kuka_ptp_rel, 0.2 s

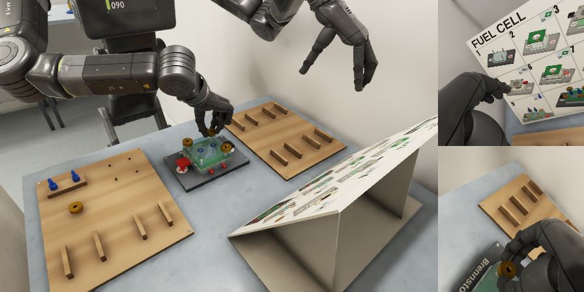R joints 64 18 -71 79 91 -69 -50, 448 35 63, 0 0 -100, -22 98 0, 17, tips 15 31 124, 24 63 125, 6 63 126, -10 40 63, -21 39 57. L joints 66 23 -37 82 25 -100 44, 618 224 235, 0 -1 -100, -94 -33 0, 96, tips 15 12 123, 21 -106 124, 4 -106 125, -13 -107 122, -28 -105 102. Torso joints 356. Base. Camera 889 -249 446, -63 45 -64, 56 83 3

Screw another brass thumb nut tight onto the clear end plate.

R: PTP_REL {A1 -1.44, A2 3.81, A3 -1.47, A4 9.79, A5 -14.79, A6 6.88, A7 28.05}
R: GRIP(2.4)
R: SET_ring({ring_x 0.0, ring_y 0.0, ring_z -1.4})
R: SET_little({little_x 0.9, little_y 0.0, little_z -1.5})
L: PTP_REL {A1 0.02, A2 -0.04, A3 -0.03, A4 -0.05, A5 -0.02, A6 0.01, A7 0.00}
